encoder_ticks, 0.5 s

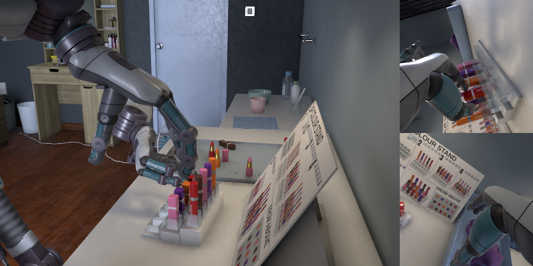R joints 106 76 -85 136 -127 72 -114, 581 -280 253, 0 0 -100, 100 0 0, 119, tips 21 -14 152, 30 130 154, 6 130 155. L joints 44 52 -64 130 -24 -28 -10, 565 30 89, 95 -8 -31, 7 100 -5, 17, tips 21 -32 153, 23 -84 154, 9 -54 90. Torso joints 475. Base. Camera 793 -796 462, -22 93 -30, 97 23 0
3251,2908,1078,3593,605,2869,747,119,21,-14,152,30,130,154,6,130,155,2546,2635,1325,3532,1773,1727,1933,17,21,-32,153,23,-84,154,9,-54,90,475,0,0,2048

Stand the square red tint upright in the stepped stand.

3251,2908,1078,3592,605,2869,747,119,21,-14,152,30,130,154,6,130,155,2544,2640,1329,3533,1774,1731,1935,21,21,-32,153,21,-92,156,9,-54,92,475,0,0,2048
